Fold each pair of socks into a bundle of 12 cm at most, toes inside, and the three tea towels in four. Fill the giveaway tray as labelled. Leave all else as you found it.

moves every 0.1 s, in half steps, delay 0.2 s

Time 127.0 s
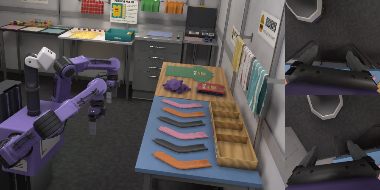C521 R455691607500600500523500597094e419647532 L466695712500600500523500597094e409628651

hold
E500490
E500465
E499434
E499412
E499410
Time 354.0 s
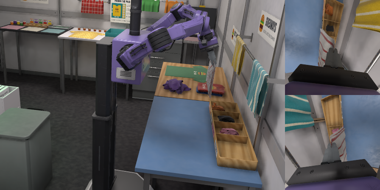C521 R602616666540591495409540512003e524576608 L609616715540591495590459487003e564568798

hold
hold
hold
hold
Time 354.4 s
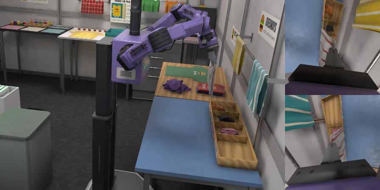C521 R602616667540591495409540512003e524576608 L609616715541591495590459488003e564568799

E501501
E513508
E535520
E555531
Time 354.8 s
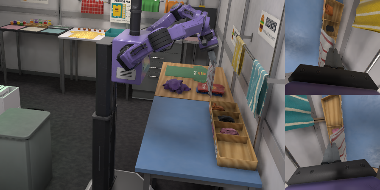C521 R602616667540591495409540512003e524576608 L609616715541591495590459488003e564568799

E556532
E539522
hold
hold
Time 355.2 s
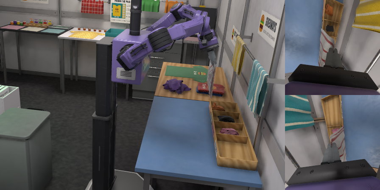C521 R602616667540591495409540512003e524576608 L609616715541591495590459488003e564568799

hold
hold
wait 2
R500512500 L500512500
R502528498500500502500 L502528500500500502500
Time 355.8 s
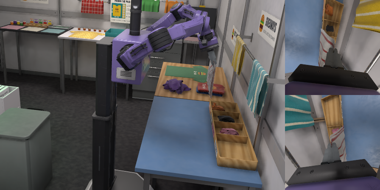C521 R602616667540591495409540512003e524576608 L609616715541591495590459488003e564568799

R504548497501500504500 L504548499501500504500
R506562497501500506500 L506562499501500506500
R507570497502500508500 L508570498500500508500e522530500
R506572497502500508500 L508572498500500508500e524534499
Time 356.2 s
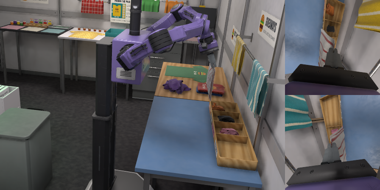C521 R603623666538592495409539512003e525578607 L609623715539592496591461487003e566570798

R506572497501500506500 L506572499500500508500e524534497
R506572497501502506500 L506572499501502506500e522530496
R506572497501502506500 L506572499501502506500e522530496
R506570497501500506500 L506574499501500506500e521532494
